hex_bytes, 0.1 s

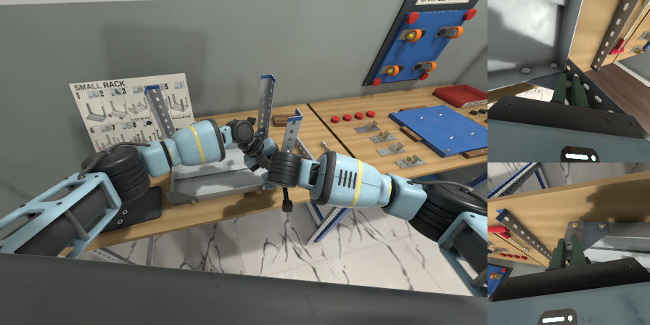R 130 497 359, 19 85 48, -93 31 -19, 13. L 119 495 393, 65 75 -11, 76 -63 18, 12. Base. Head 5 49. Camera 575, 0 75 66, 100 0 0

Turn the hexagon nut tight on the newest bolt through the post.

7FD7FC8046528058CBFFB800800800800800800FFF800800800800800
